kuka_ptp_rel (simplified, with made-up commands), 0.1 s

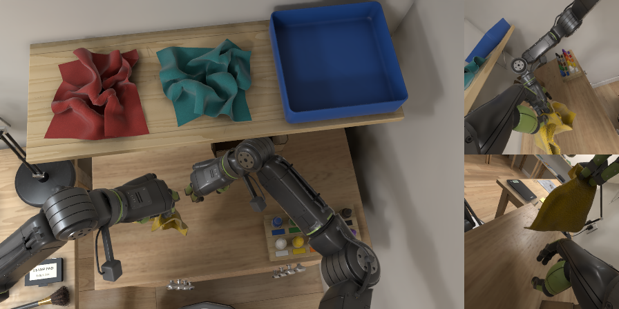R joints 54 35 -49 79 89 -81 -62, 510 -152 72, 1 0 -100, -4 100 0, 33, tips 15 23 124, 24 71 125, 6 71 125, -9 40 66, -21 40 59. L joints 74 19 -58 99 78 -80 -5, 453 -46 242, 4 -1 -100, -23 97 -2, 1, tips 14 -39 124, 25 -53 125, 6 -57 124, -10 -43 56, -22 -42 51. Torso joints 470. Base. Camera 277 -144 1044, 31 -8 -95, -22 -98 1

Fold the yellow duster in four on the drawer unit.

R: GRIP(32.9)
L: PTP_REL {A1 -0.35, A2 0.08, A3 -0.14, A4 0.10, A5 -0.26, A6 0.24, A7 -0.10}
L: GRIP(0.0)
